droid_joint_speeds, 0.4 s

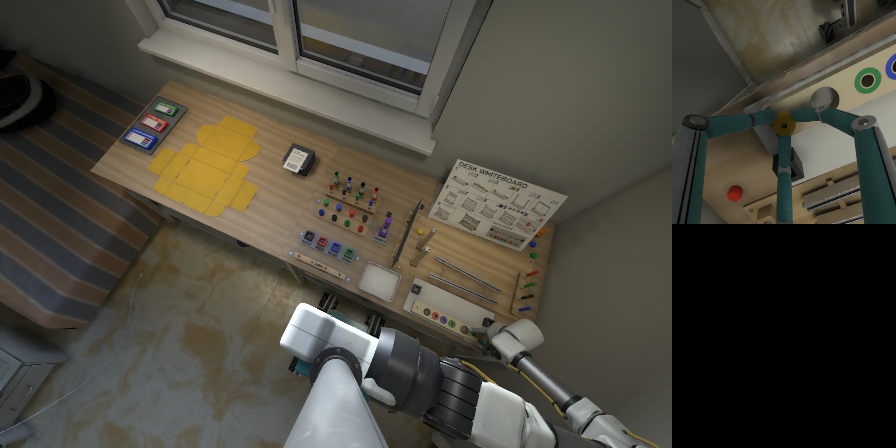R joints -5 88 -52 121 48 -45 18, 262 -470 47, 1 0 -100, 85 53 0, 21, tips 0 -17 199, 15 8 199, -14 9 199. Torso joints 502. Base. Camera 24 11 1255, 33 16 -93, 42 -91 -1

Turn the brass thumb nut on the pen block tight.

[-0.01, -0.01, 0.02, 0.00, 0.00, -0.01, 0.80, 0.97, 0.000, 0.000, 0.000, 0.000, 0.000, 0.000, -0.003, -0.003, 0.002, 0.000, 0.000, 0.000, 0.000]
